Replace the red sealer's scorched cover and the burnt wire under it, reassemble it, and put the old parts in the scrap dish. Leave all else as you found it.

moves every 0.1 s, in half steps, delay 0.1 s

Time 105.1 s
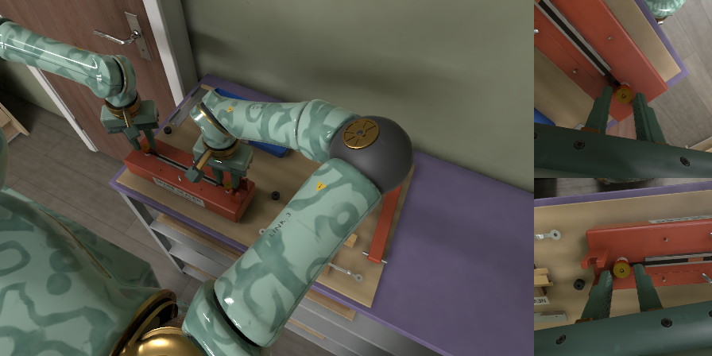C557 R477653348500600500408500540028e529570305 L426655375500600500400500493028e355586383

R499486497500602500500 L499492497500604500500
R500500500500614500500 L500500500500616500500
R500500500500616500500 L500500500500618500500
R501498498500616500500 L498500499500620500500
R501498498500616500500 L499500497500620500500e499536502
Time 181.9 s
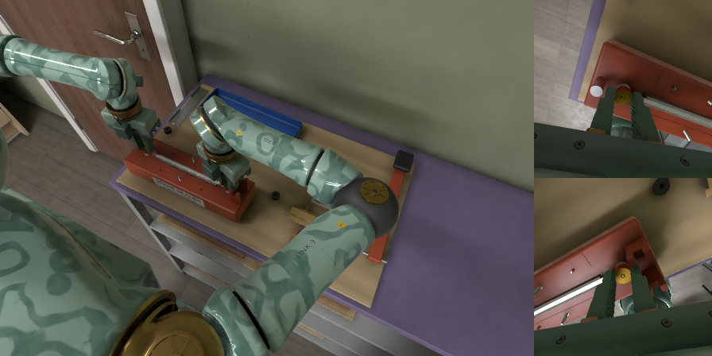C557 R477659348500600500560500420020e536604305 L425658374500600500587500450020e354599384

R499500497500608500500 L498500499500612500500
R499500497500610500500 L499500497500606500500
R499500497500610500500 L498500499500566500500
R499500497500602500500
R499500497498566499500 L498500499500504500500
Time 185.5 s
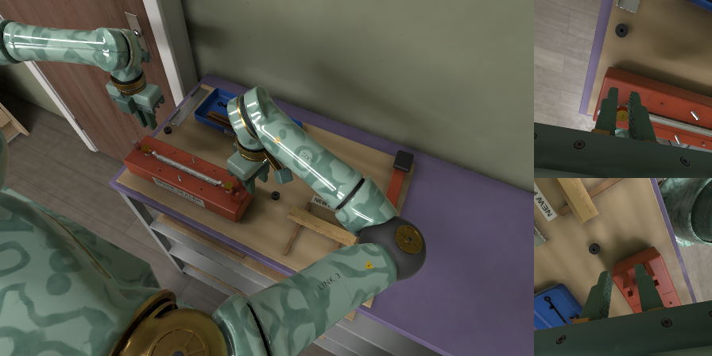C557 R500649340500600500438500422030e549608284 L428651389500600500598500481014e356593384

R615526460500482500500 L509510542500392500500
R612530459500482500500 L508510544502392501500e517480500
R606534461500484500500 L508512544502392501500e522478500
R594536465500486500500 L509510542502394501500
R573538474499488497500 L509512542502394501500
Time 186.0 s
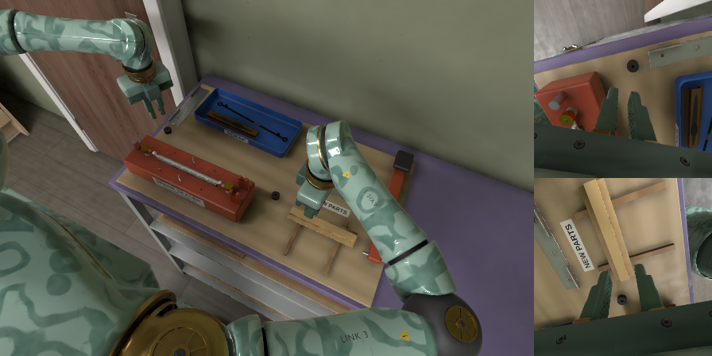C557 R531658330499600500451500413030e555607260 L431654401500600499567501574014e361588385

R551540480499492497500 L508514544502392501500
R530540490501496498500 L508514544502392501500
R515540495 L506516543503392499500
R503526497 L507518542501392498500e530492499
L509520542500394500500
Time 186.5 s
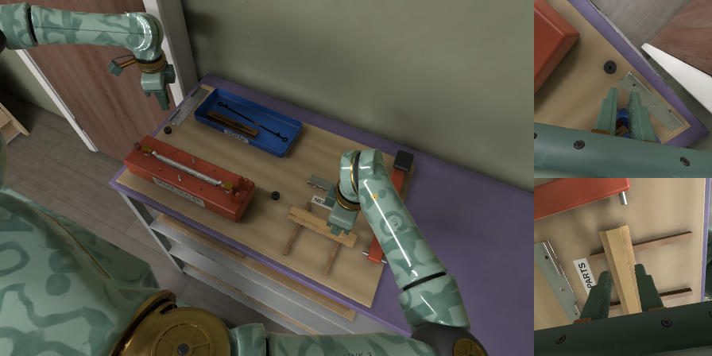C557 R541669327500600500455500411030e555609255 L433659413500600500472500596014e369586385

L509524542502396501500
L506534539502404501500
L504538527503434499500
L502538512501468498500
L499522502500488500500
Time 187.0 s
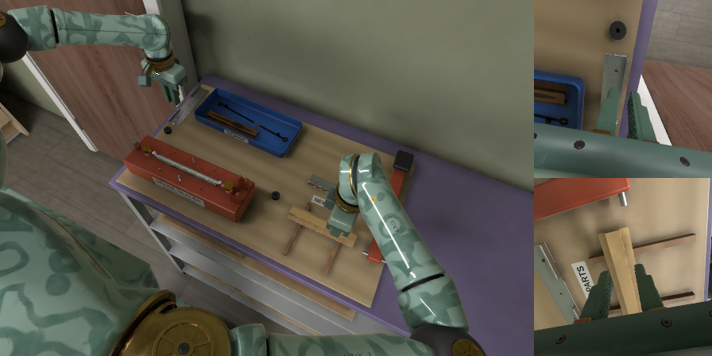C557 R541669327500600500455500411030e555609255 L435668423500600499412500547014e377591385

hold
hold
R502514501
R504530502 L500500500
R502532501
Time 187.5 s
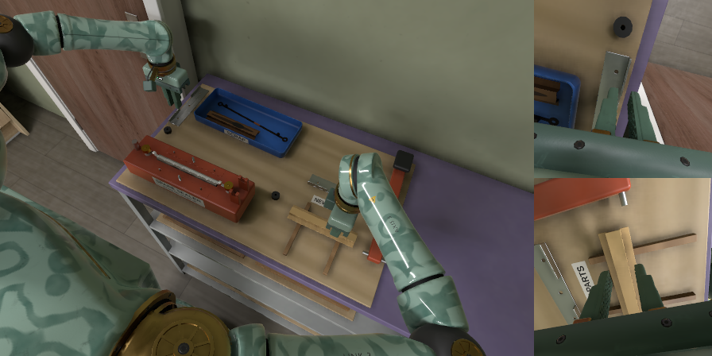C557 R541671327500600500455500411030e555611256 L435669423500600499410500544014e378591385

R500524500
R498512499
R498504499500500500483
hold
hold
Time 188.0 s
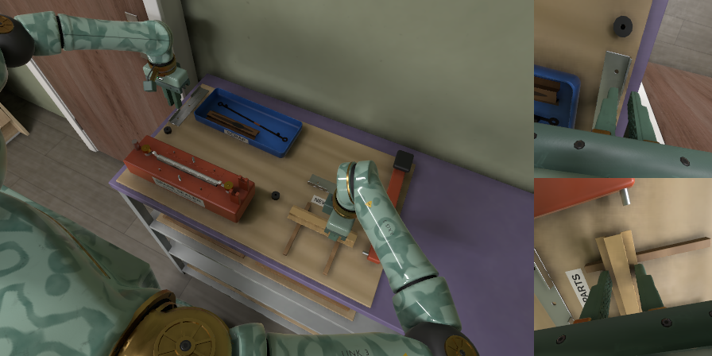C557 R541676327500600500455500411018e554612256 L435670423500600499410500544014e378591385

hold
R501494498
R498474499
R493450501
R485434505
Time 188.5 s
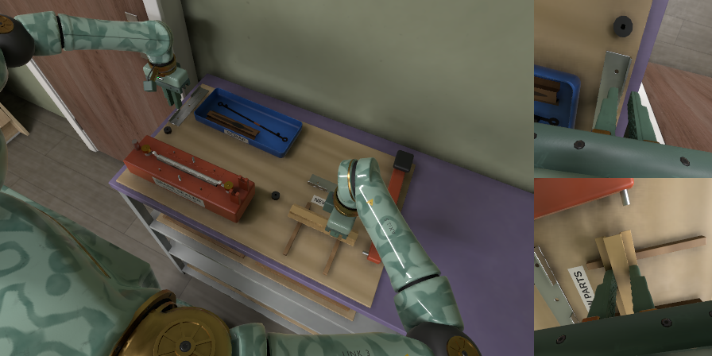C557 R541670328500600500455500411018e555610256 L435670423500600499410500544014e378591385

R477432508
R464436514
R452444517
R439452523
R429460527
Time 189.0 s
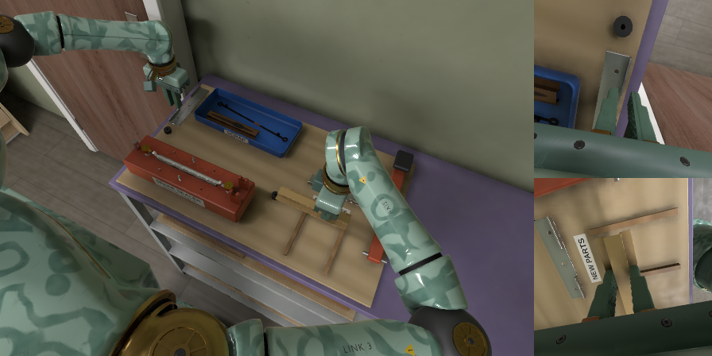C557 R530654331501600500455500411018e555606263 L435670423500600499410500544014e378591385

R414468532
R403476538
R393484541
R388490543
R385494544
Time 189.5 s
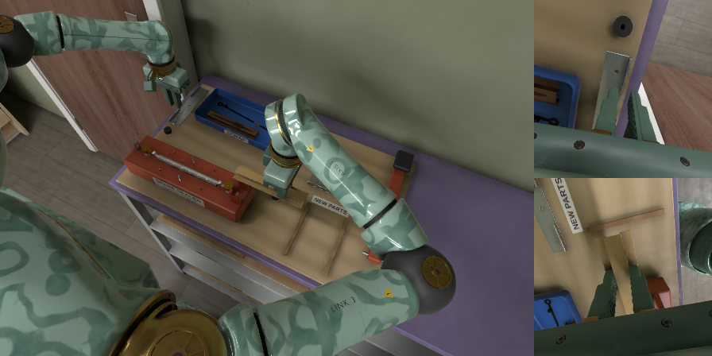C557 R503648341501600500455500411018e548606286 L435670423500600499410500544014e378591385

R383496543
R381498544
R382502545502498501500
R390510542
R403518536
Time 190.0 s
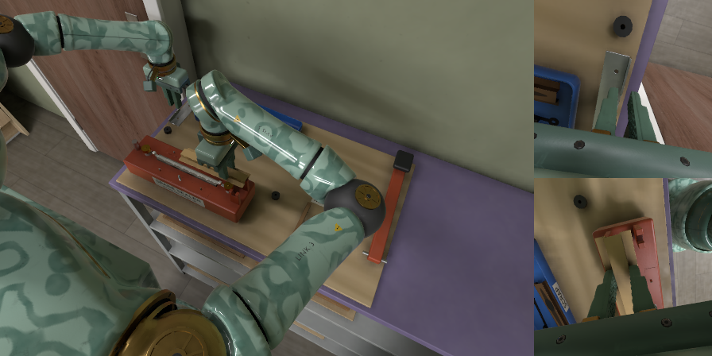C557 R472649352501600499456500410018e530608311 L435670423500600499410500544014e378591385

R424528528
R447536519
R469544511
R487544506
R497526501500500500500
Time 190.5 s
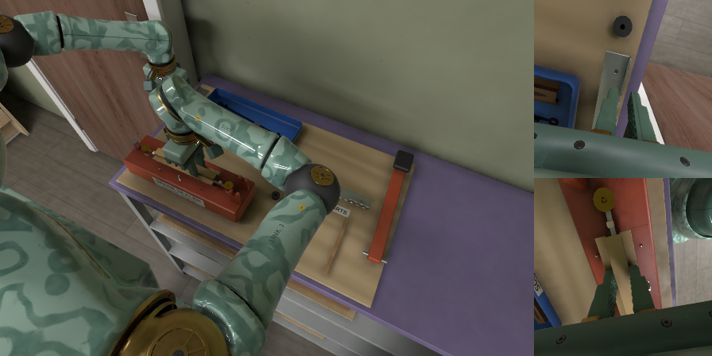C557 R458659357500600500456500410018e519614318 L435670423500600499410500544014e378591385

R501508498
hold
hold
R500502500 L499516497500502500500
R499504502500502500500 L500532496
